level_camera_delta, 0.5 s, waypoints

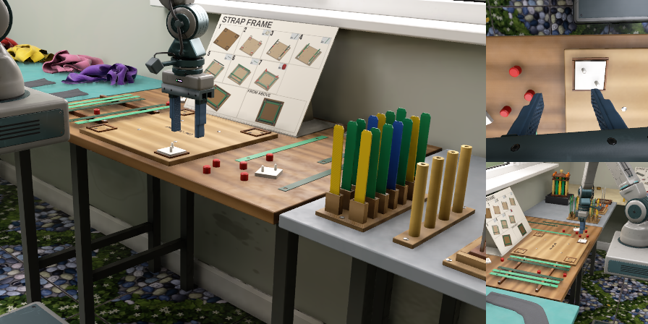R -108 348 1295, 0 100 0, -77 0 64, 60. Base. Camera 422, 1 31 95, 100 -3 0

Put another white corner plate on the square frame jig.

R675511428500462501499 B500500500
